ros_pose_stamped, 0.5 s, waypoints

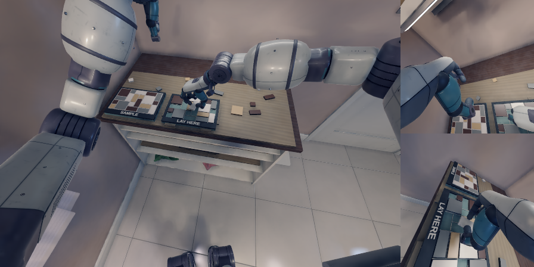R 729 -66 60, -1 -1 -100, 59 81 -1, 10, tips 25 36 133, 26 77 136, 9 55 79. L 837 48 337, 0 0 -100, -100 0 0, 33, tips 23 -22 138, 24 -95 140, 9 -54 93. Base. Camera 199 -11 616, 54 -9 -84, -16 -99 0
right_pose: {position: {x: 0.7290, y: -0.0661, z: 0.0602}, orientation: {x: -0.312, y: -0.950, z: 0.004, w: 0.003}}
right_gripper: {position: 0.0100}
right_thumb: {thumb_x: 0.0246, thumb_y: 0.0356, thumb_z: 0.1333}
right_index: {index_x: 0.0263, index_y: 0.0771, index_z: 0.1355}
right_middle: {middle_x: 0.0089, middle_y: 0.0550, middle_z: 0.0786}
left_pose: {position: {x: 0.8373, y: 0.0480, z: 0.3366}, orientation: {x: -0.707, y: 0.707, z: -0.001, w: 0.000}}
left_gripper: {position: 0.0326}
left_thumb: {thumb_x: 0.0233, thumb_y: -0.0215, thumb_z: 0.1384}
left_index: {index_x: 0.0239, index_y: -0.0947, index_z: 0.1397}
left_middle: {middle_x: 0.0086, middle_y: -0.0543, middle_z: 0.0929}
base: {forward: 0.0000, left: 0.0000, turn_left: 0.000}

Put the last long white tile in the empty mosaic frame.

right_pose: {position: {x: 0.7648, y: -0.0191, z: 0.0480}, orientation: {x: -0.178, y: -0.984, z: 0.001, w: 0.002}}
right_gripper: {position: 0.0000}
right_thumb: {thumb_x: 0.0251, thumb_y: 0.0423, thumb_z: 0.1304}
right_index: {index_x: 0.0278, index_y: 0.0703, index_z: 0.1327}
right_middle: {middle_x: 0.0089, middle_y: 0.0551, middle_z: 0.0785}
left_pose: {position: {x: 0.8374, y: 0.0480, z: 0.3360}, orientation: {x: -0.702, y: 0.712, z: -0.001, w: 0.001}}
left_gripper: {position: 0.0328}
left_thumb: {thumb_x: 0.0231, thumb_y: -0.0216, thumb_z: 0.1382}
left_index: {index_x: 0.0240, index_y: -0.0943, index_z: 0.1397}
left_middle: {middle_x: 0.0086, middle_y: -0.0543, middle_z: 0.0930}
base: {forward: 0.0002, left: 0.0003, turn_left: 0.000}
